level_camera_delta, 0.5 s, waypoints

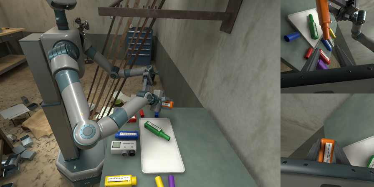R 222 568 752, 71 52 47, -18 79 -59, 44. L 63 587 920, -16 33 -93, -36 -89 -26, 56. Camera 759, 2 54 84, 100 -4 0

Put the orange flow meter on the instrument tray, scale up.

R491533390474514530490 L492494543501500499500
